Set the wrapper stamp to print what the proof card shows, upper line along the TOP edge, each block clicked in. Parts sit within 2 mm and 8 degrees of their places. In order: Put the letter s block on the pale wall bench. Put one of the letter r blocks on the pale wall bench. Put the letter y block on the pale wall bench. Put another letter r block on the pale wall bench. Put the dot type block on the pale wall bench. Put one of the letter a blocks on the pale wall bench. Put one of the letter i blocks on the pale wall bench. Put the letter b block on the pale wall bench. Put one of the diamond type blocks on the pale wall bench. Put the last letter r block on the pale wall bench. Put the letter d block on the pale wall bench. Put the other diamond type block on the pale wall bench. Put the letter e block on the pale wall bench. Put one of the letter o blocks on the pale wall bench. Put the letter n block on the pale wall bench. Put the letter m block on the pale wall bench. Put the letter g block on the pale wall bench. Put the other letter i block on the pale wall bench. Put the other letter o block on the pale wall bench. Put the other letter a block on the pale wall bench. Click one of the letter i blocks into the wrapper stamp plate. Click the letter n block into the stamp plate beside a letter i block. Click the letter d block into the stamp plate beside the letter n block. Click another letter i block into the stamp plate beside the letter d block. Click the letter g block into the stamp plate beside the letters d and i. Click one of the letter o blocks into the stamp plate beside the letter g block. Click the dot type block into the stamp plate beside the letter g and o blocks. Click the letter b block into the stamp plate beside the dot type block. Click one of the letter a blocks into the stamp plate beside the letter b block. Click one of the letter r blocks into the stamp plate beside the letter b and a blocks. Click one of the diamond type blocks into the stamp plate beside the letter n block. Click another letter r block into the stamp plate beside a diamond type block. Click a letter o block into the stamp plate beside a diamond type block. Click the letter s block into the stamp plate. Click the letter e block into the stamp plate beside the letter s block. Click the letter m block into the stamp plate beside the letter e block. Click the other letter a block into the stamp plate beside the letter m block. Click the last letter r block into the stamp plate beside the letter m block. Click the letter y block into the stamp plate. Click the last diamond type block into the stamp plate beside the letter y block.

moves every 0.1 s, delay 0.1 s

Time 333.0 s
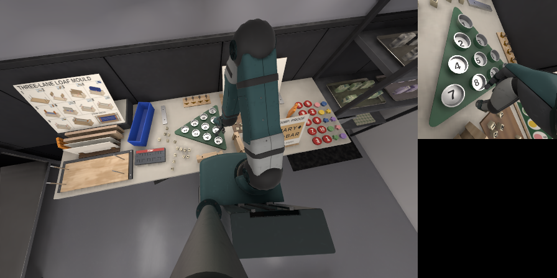C568 R528701351528595487450526583020t515522624i515571626m506543574e530555330 E497568

R552500526505504495500
R551502525505503494500
R546504522504501494500
R539505519504500495500
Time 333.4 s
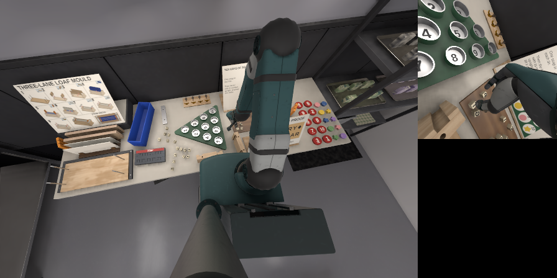C568 R547702362535593491455525586020t515522624i515571626m506543574e543557333 E497568

R531508515503500495500
R523510510
R515511506501500498500
R509511504501499498500
